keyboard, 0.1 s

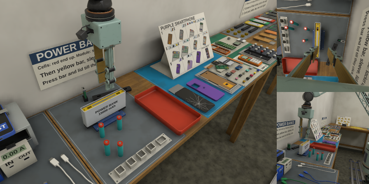R -115 441 638, -1 100 1, -61 -1 79, 46. Camera 597, 2 61 79, 100 -3 0

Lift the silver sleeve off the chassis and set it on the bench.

> f8 s12 q1
